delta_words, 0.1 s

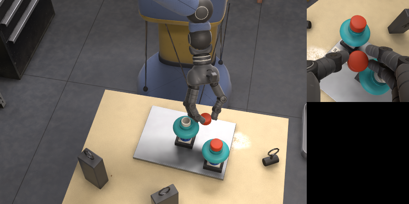R 121 1237 861, 7 75 -66, -95 -16 -28, 31, tips 0 -27 176, 15 23 177, -15 30 179. Base. Camera 1404, -4 80 60, 100 5 0

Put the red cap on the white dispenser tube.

R left 27 up 10 near 9 tipaway 0 close 15t500504499i500500500m500493498 B500500500
